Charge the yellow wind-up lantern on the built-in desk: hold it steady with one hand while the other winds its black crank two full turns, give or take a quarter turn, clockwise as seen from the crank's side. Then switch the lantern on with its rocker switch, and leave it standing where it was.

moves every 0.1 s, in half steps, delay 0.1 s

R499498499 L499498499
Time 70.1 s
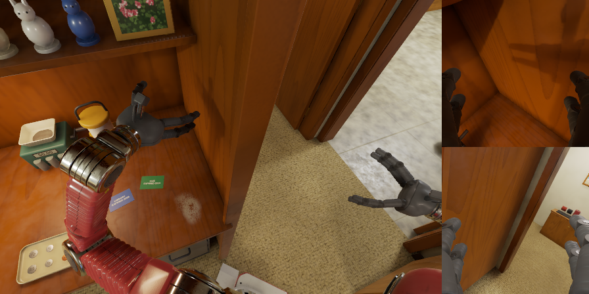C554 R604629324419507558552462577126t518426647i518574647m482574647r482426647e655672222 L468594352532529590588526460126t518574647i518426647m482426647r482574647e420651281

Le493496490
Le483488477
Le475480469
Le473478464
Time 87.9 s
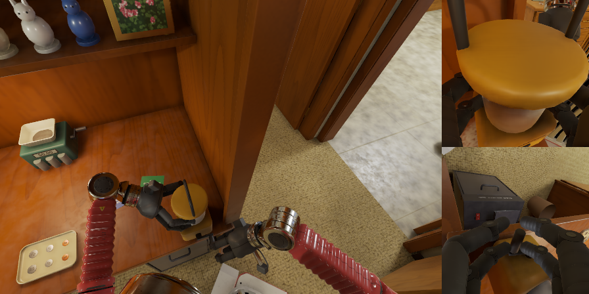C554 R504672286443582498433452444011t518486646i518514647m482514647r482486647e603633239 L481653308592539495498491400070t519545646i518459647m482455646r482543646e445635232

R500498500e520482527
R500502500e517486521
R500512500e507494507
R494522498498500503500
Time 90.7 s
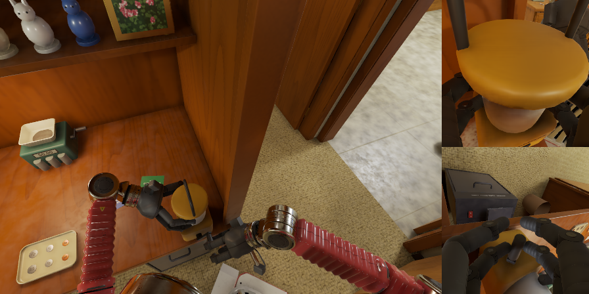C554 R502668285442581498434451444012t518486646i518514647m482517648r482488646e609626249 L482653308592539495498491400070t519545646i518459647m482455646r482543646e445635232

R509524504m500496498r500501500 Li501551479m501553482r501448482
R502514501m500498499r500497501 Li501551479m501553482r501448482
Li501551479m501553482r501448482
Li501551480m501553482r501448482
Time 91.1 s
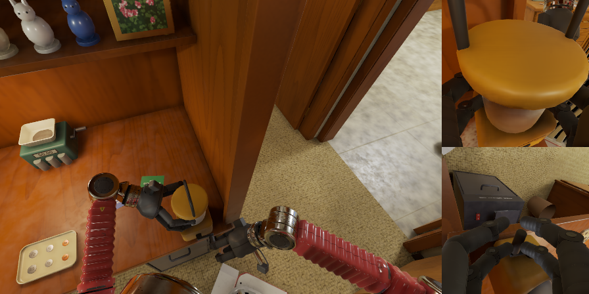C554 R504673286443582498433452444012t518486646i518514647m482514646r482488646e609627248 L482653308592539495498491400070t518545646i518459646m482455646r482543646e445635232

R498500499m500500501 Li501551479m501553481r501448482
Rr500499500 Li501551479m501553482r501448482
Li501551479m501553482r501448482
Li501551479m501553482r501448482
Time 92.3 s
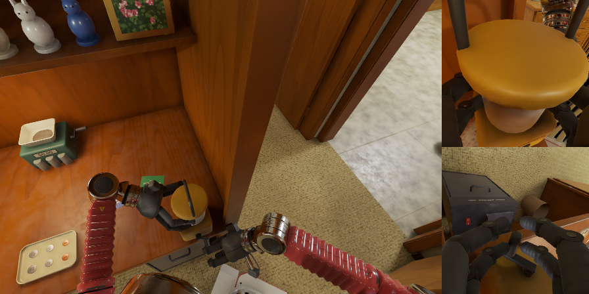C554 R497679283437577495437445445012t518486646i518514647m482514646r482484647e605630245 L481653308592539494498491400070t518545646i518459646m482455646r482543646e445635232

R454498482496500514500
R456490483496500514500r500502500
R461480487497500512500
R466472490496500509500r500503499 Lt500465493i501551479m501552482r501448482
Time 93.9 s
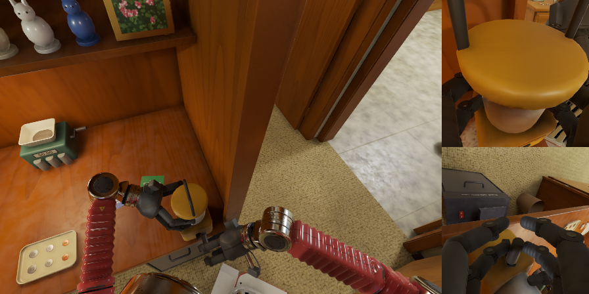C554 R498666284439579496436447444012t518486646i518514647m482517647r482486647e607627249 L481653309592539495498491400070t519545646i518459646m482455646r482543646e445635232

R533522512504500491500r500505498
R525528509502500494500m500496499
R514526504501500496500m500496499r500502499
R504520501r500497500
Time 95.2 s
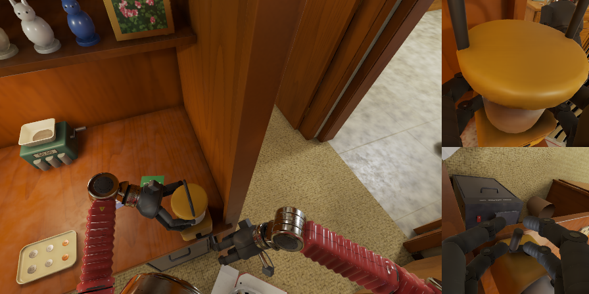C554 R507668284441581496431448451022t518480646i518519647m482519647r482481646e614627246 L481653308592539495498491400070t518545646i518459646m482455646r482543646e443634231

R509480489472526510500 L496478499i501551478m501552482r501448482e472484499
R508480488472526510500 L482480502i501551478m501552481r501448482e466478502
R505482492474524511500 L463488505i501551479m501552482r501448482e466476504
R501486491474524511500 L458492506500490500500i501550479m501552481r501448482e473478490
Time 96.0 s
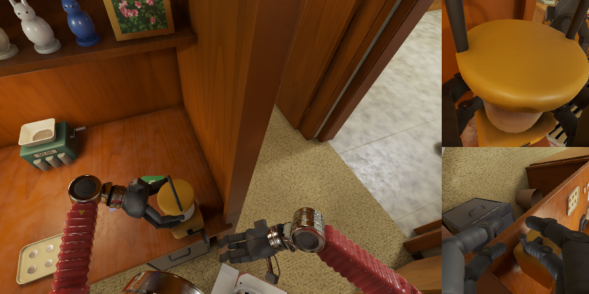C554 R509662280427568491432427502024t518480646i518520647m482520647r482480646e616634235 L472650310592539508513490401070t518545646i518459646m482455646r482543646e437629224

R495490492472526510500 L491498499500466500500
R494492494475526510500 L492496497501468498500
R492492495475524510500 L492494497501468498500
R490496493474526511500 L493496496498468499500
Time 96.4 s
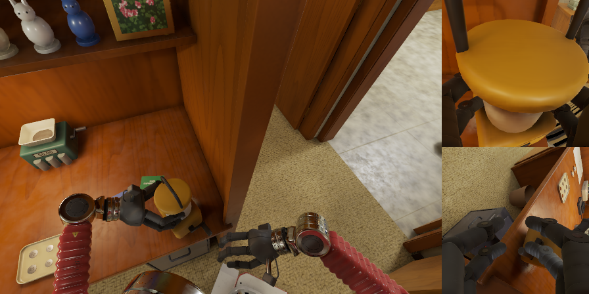C554 R508660279421561493440425528024t518480646i518520647m482520647r482480646e615637229 L470650310587539530536491407070t518545646i518459646m482455646r482543646e445630213

R490496493474526511500 L495496497498468499500
R492496495474526511500 L497496498500468500500
R491498496475524510500 L497496498500468500500
R488498497475524510500 L497498498500470500500
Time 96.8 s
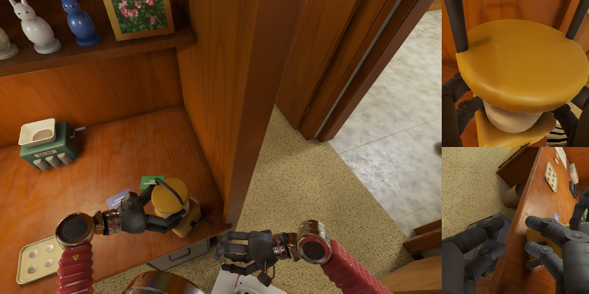C554 R505659278415553497454429553024t518480646i518520647m482520647r482480646e612640222 L469650311577539550557490419070t518545646i518459646m482455646r482543646e454631204

R485498497474524511500 L499496497501470498500
R487500498474526511500 L499496497501470498500
R487502498472526510500 L502496497500468500500
R485502497473526509500 L502498497500468500500
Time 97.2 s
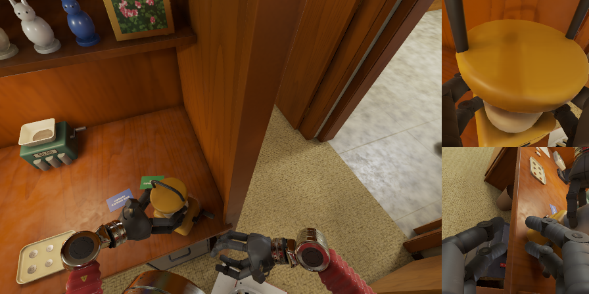C554 R503659278411546503470439573024t518480646i518520647m482520647r482480646e609643215 L468650311565539566574490433070t518545646i518459646m482455646r482543646e466631197

R483502501475526510500 L504496498500468500500
R483504501475526510500 L504496498500472500500e556492472
R484504502475524510500 L504496498500480500500e532488476
R491502499484516506500 L501498498500490500500e486478474
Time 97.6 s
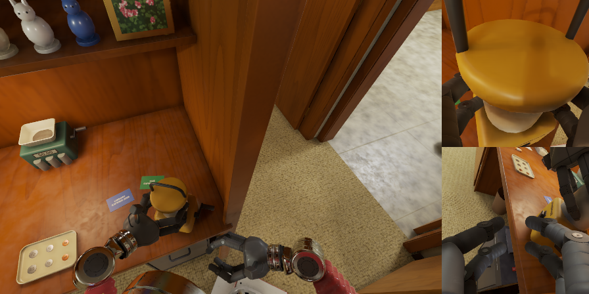C554 R499660278410542510486451586024t518480646i518520647m482520647r482480646e604645210 L468650311551539577585490449070t518545646i518459646m482455646r482543646e475630192

Le443466470
R500498500 L498496499e420458469
Le416452474
Le417450482
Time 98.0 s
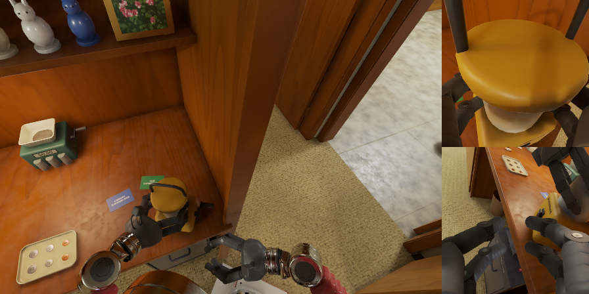C554 R498661278409540513494457590024t518480646i518520647m482520647r482480646e602645206 L468650311547539579588490453070t518545646i518459646m482455646r482543646e463621185

Le418448487
Le416446493
Le418446502
L501496498e419444507
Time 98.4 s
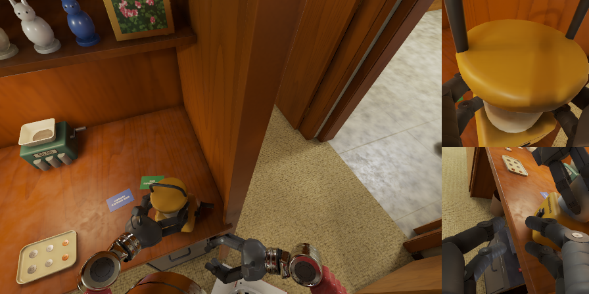C554 R498661278409540513494457590024t518480646i518520647m482520647r482480646e602645206 L468650311547539579588490453070t518545646i518459646m482455646r482543646e445610184

Le425446513
Le430446519
Le437450523
R498498499499502502500 L501496498500498500500e451460521
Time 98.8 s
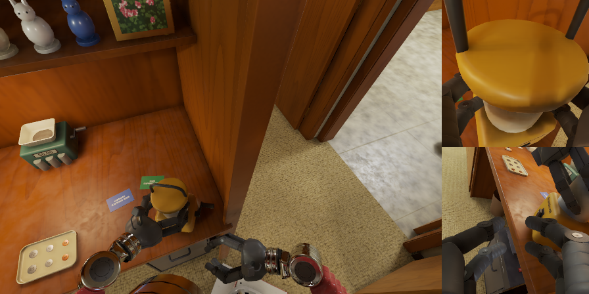C554 R498661278409540513494457590024t518480646i518520647m482520647r482480646e602645207 L469650311547539579587490453070t518545646i518459646m482455646r482543646e431599188

R496500499493504503500 L501498498500492500500e475476510
R494500501491508503500 L504496498500486500500e491486503
R494500501491510503500 L504496498500484500500e496490499
R494500501491510503500 L504494498501484498500e516506486
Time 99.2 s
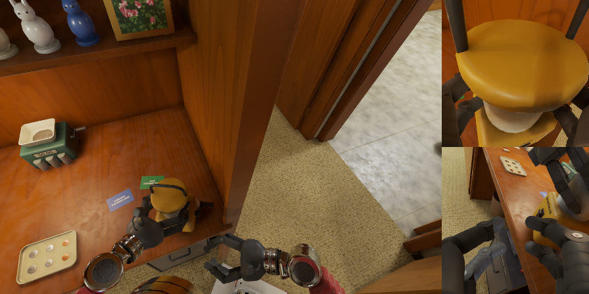C554 R497661279409539515498461592024t518480646i518520647m482520647r482480646e600646205 L469651311542539582591490459070t518545646i518459646m482455646r482543646e426595189

R493500503490510505500 L506494499501484498500e551530469
R492502502486514507500 L506494499500480500500
R490504501481518507500 L508496498500478500500
R486506503477522509500 L508498498500476500500
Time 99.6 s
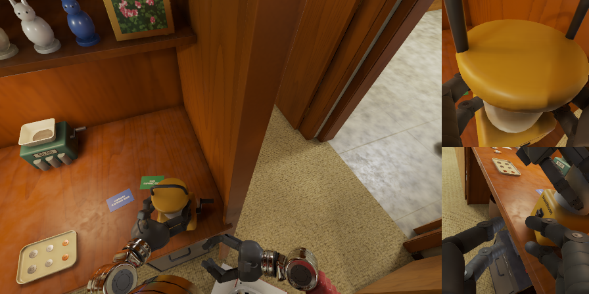C554 R496662279409537519508469595024t518480646i518520647m482520647r482480646e596646201 L469650311531539587595490471070t518545646i518459646m482455646r482543646e446606180

R482506505475524510500 L508498498500476500500
R481508507475524510500 L508496498500478500500
R481508507475526510500 L509496497500482500500e589524491
R483510508475526510500 L507496497500486500500e558512495
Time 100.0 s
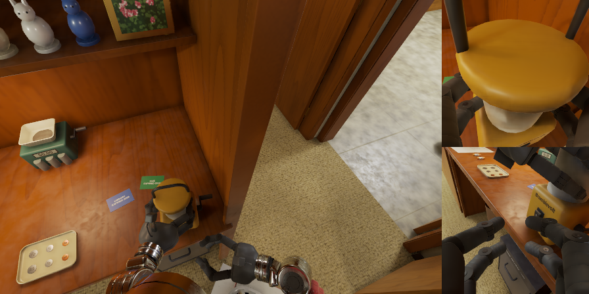C554 R492663281411535528525488596024t518480646i518520647m482520647r482480646e588646194 L471651310516539591599490487070t518545646i518459646m482455646r482543646e470614176

R481510507472526510500 L504498498500490500500
R484506506478520507500e470494483 L503496499501494498500e520504499
R492500505491510503500e517502511 Le506500499
Re554508535 Le497500501
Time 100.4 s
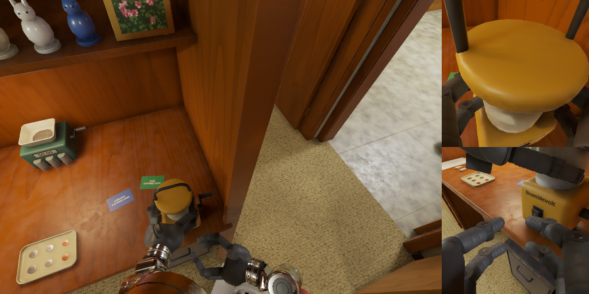C554 R489665282413535536540506591024t518480646i518520647m482520647r482480646e583645191 L471651310510539592599490493070t518545646i518459646m482455646r482543646e476615176

Re564508544 Le497500501
R501498498e564504549 Le497500501
Re560500551 Le500498500
R501498498499500502500e557496551 Le500498500
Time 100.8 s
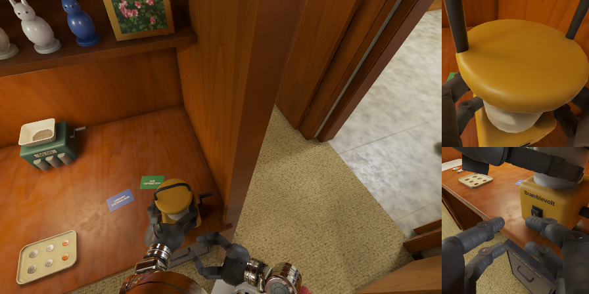C554 R489665283414535536541506591024t518480646i518520647m482520647r482480646e596646201 L471651310510539592599490493070t518545646i518459646m482455646r482543646e475615176

Re550492552 Le500500500
Re546490551 Le500500500
R494500501494504501500t500503500i500496500m500496500r500503500e519494529 L500500500e497500501
R488504507484514506500t500503499i500494498m500494498r500505498 L500508500e494500501
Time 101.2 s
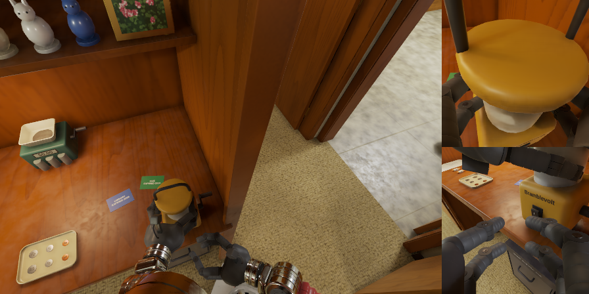C554 R489665282414535536541506591024t518480646i518520647m482520647r482480646e603645209 L471651310510539592599490493070t518545646i518459646m482455646r482543646e475615176

R481508507476522511500t500513495i500480492m500480492r500519493 L499514497e492500502
R480510509474526511500t500501500i500499500m500499500r500501500 L499518497e492500502
R481510511476524508500t500504499i500494498m500494498r500506498 L501514498e492500502
R481510514480518506500t500510496i500486494m500486494r500514494 Li501550479m501551482r501449483e494500501
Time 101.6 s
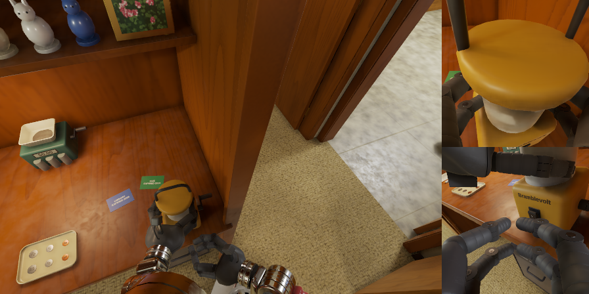C554 R486667285417536544553525581006t518487644i518509644m482509644r482490644e592646201 L471653311510538592599490493070t518545646i518459646m482455646r482543646e474616176

R479512517488512504500t500498501i500505502m500506502r500495502 L499510497498498499500
R476512518494506501500t500494503 L498510496
R480510516m500510504r500491504
Ri500506502
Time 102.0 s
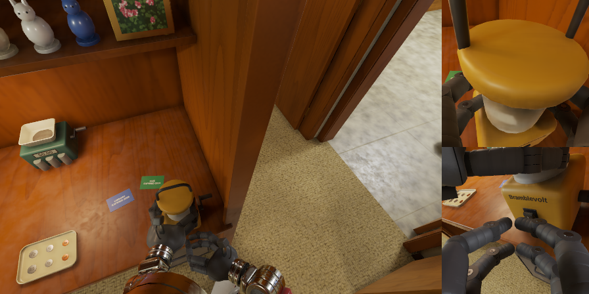C554 R481670288420537547558532575011t518486646i518512645m482513645r482487645e584645201 L472653311509539592599491494070t518545646i518459646m482455646r482543646e476616176

Li501550479m501552482r501449483
hold
hold
Rt500503500i500500501m500500501r500500501
Rt500516501i500500504m500499504r500501504
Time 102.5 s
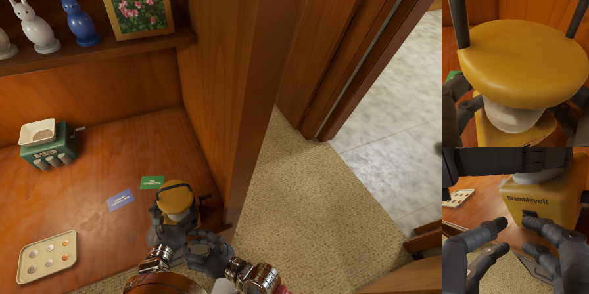C554 R481671289420538547558532575016t518484647i518516647m482516647r482484647e584645202 L472653311509539592599491494070t519545646i518459646m482455646r482543646e476616176

Rt500537496i500500508m500496507r500500507
Rt500548487i500493507m500496507r500506507
Rt500541483m500494504r500507505
Ri500488500m500494501
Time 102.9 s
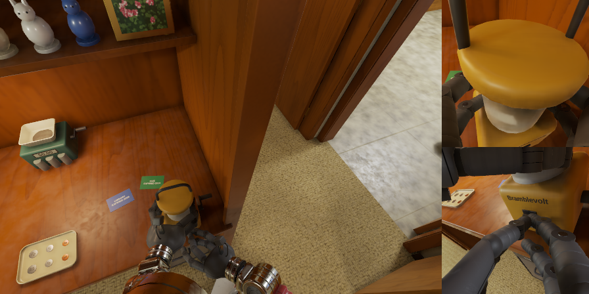C554 R481671289420538547558532575000t518519646i518527657m482514655r482486655e584645202 L472653311509539592599491494070t519545646i518459646m482455646r482543646e476616176

Rt500520486i500484499m500495500r500504500
Rt499510492i500489500m500496499r500503499
Rt497506494i500476491m500489490r500506492
Rt490494499i500476475m500492476r500505476
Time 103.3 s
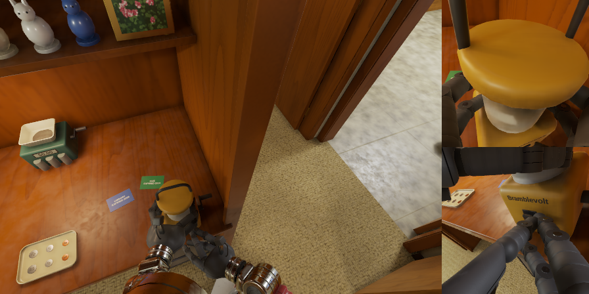C554 R481671288420538547558532575000t518520645i518529658m482506653r482492654e584645202 L472653311509539592599491494070t519545646i518459646m482455646r482543646e476616176

Rt484480502i500482457m500501461r500502460
Rt485478502i500487456m500507461r500498460
Rt493485501m500506476r500496473
Rt497494499i500504491r500497491
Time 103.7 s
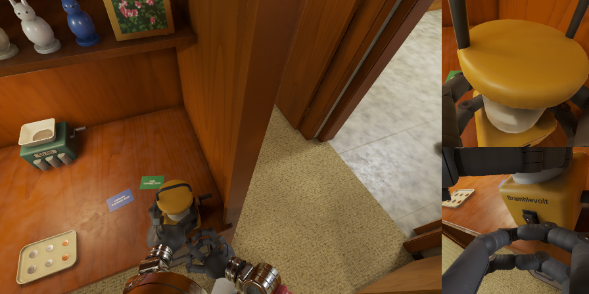C554 R481671289420538547558532575000t502501647i518510616m482508615r482493616e584645202 L472653311509539592599491494070t519545646i518459646m482455646r482543646e476616176

Rt499499499i500502497m500503496r500497497
Rt499500500i500501498r500498498
R497498501i500499497r500499497e513500513
Rm500500499e528500530
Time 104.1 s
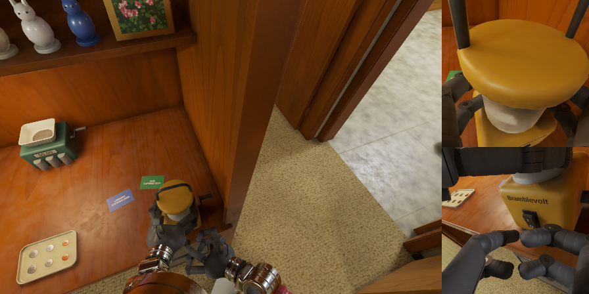C554 R480671288420538547558532575000t500498646i518513609m482511608r482489609e585645203 L472653311509539592599491494070t519545646i518459646m482455646r482543646e476616176

Re539498539
Rt500501500e539496542 Li501550479m501551482r501449483
Rt500502500i500499499e537494543
Rt500501501e534494543
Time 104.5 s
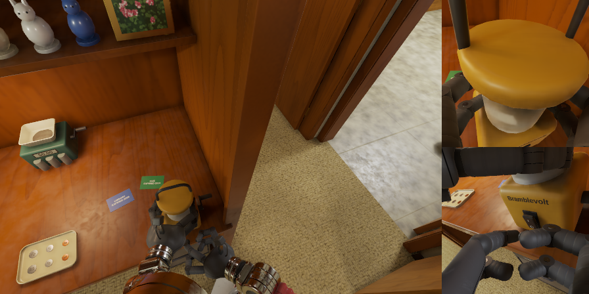C554 R480671289420538547559532575000t500499646i518512609m482511608r482489608e592644211 L472653311509539592599491494070t519545646i518459646m482455646r482543646e476616176

Ri500499500e530492541
Re528490542
Re524488540
Re523488541
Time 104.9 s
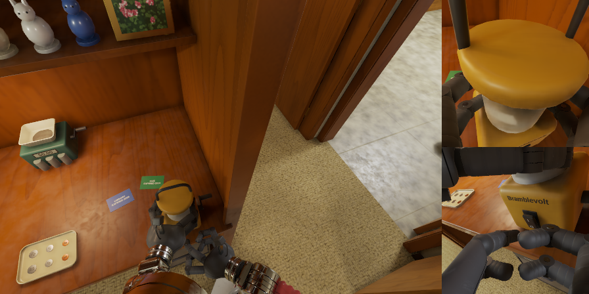C554 R480671289420538547559532575000t500500647i518511608m482511608r482489608e598642219 L472653311509539592599491494070t519545646i518459646m482455646r482543646e476616176

R499500502e520486539
R495502511e507488533
R493504522
R490504527
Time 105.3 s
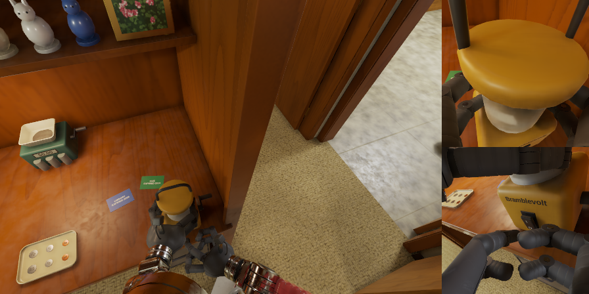C554 R480671290420538547559532575000t500500647i518511608m482511608r482489608e600640225 L472653311509539592599491494070t519545646i518459646m482455646r482543646e476616176

R490502527
R491500525500498500500
R491498525e494484534
R493498522e496484531
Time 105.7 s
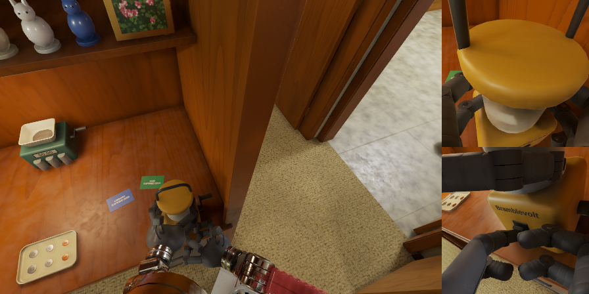C554 R478672295419537546558532575000t499499647i518511608m482511608r482489608e598638232 L471653311509539592599491494070t519545646i518459646m482455646r482543646e476616177

R494498520e494488524 Li501550478m501551482r501448482
R494498517t501503499e493492515
Rt501505499
hold
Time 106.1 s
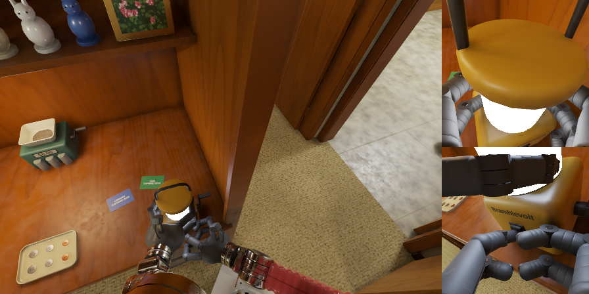C554 R478672297419537546558532575000t499497648i518510607m482511608r482489608e598636234 L471653311509538592599491494070t519545646i518459646m482455646r482542646e476616177

Rt501505498
R497496505t502506498i500501501 L504510493
R510494485 L504502493
R526492464t502506498i500502501 L503492492
R540488452i500501501 L502478494i501550479m501552482r501449482
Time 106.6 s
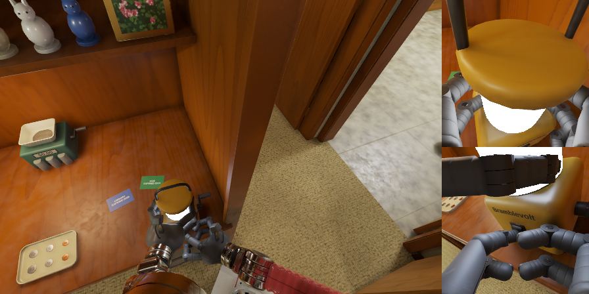C554 R478672296419537546558532575000t500500647i518511608m482511608r482489608e599637233 L471653311509539592599491494070t518545646i518459646m482455646r482542646e476616177

R549482458t499498500 L499466502i501550479m501553481r501449482e492496497
R554478468t499497501i500499500 L487466513501498498500e486506507
R556478477 L474474526501496498500
R550478482 L453480543501494498500
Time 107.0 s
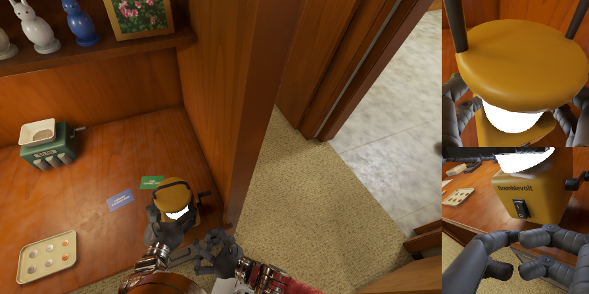C554 R490668287420538546558532575000t500501646i518511609m482511608r482489608e613639225 L470648312509539592599490495070t518545646i518459646m482455646r482542646e475617178

R541480488e545490496 L440484556502494501500
R532486492 L431486562502494501500
R522492495 L431490562500494500500
R511494498 L432492561500494500500
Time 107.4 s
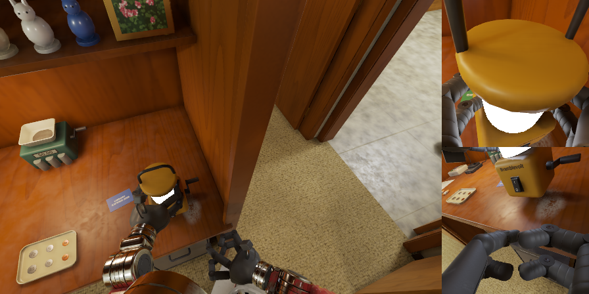C554 R498665285420538546558532575000t500500647i518511608m482511608r482489608e620638224 L457646324505539592599490499070t518545646i518459646m482455646r482542646e467627190

R503496499 L431492562500494500500
L430492564500494500500
L433494563500494500500
L433494563502494501500
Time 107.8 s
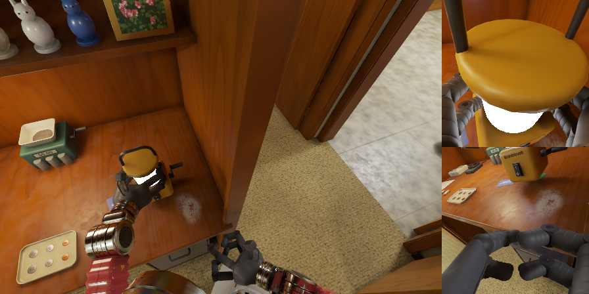C554 R498665285420538546558532575000t500500647i518511608m482511608r482489608e621638224 L442645337502539592599489502070t518545646i518459646m482455646r482542646e456632205

L431494562502494501500
L432496561500494500500
L431496562
L432498561500496500500
